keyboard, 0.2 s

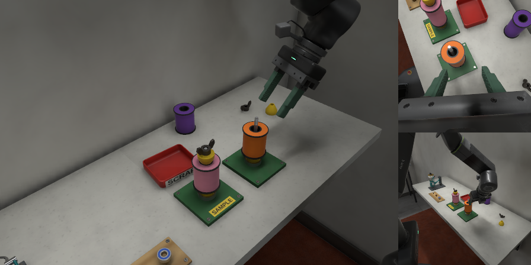R 155 410 636, -50 84 -21, -38 0 93, 64. Base. Camera 552, -2 61 79, 100 3 0

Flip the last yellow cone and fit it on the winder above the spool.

> d20 f21 w34 k2 e4 j5 x4
